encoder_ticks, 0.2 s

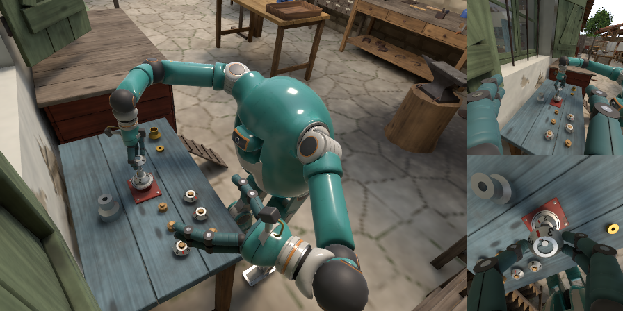R joints 99 54 -63 93 -86 98 -1, 510 -136 159, 0 1 -100, -45 -89 -1, 51, tips 0 -35 145, 12 34 146, -12 33 147. L joints 53 65 30 83 -54 90 -123, 471 359 452, 35 -93 -7, -93 -36 2, 126, tips 0 75 145, 12 -74 147, -12 -74 147. Torso joints 450. Base. Camera 612 625 852, -41 -61 -68, -86 51 6
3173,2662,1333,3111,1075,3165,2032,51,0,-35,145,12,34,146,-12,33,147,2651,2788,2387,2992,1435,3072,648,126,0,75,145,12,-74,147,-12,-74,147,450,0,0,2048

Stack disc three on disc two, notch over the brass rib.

3136,2657,1323,3120,1046,3136,1849,37,0,-29,145,12,29,146,-12,30,146,2652,2789,2387,2992,1435,3072,648,126,0,75,145,12,-74,147,-12,-74,147,450,0,0,2048
